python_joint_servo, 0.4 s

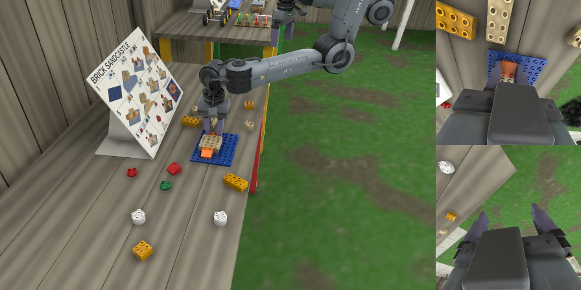R joints 9 -7 -40 97 3 -108 37, 391 38 169, 0 0 -100, 0 -100 0, 94. L joints 1 5 55 83 -37 -86 -78, 297 555 27, 0 0 -100, -87 -49 0, 31. Torso joints 517. Base. Camera -294 1199 660, 52 -59 -62, -75 -67 0
right.servo_j([0.165, -0.115, -0.693, 1.690, 0.057, -1.890, 0.646])
right.gripper.move(0.094)
left.servo_j([0.009, 0.080, 0.954, 1.453, -0.647, -1.508, -1.365])
left.gripper.move(0.031)
torso.move(0.517)
base.move(0.000, 0.000, 0.000)

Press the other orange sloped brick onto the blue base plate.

right.servo_j([0.166, -0.115, -0.693, 1.691, 0.057, -1.893, 0.647])
left.servo_j([0.011, 0.079, 0.958, 1.456, -0.651, -1.511, -1.365])
left.gripper.move(0.046)
